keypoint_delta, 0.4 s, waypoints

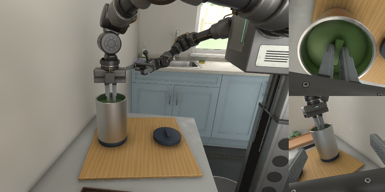R -40 195 946, -49 0 -87, -87 -1 49, 110. L -120 245 616, 0 100 0, 99 0 13, 11. Camera 432, 1 34 94, 100 -3 0

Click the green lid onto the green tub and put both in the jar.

R500500500 L501498499511500502489500499
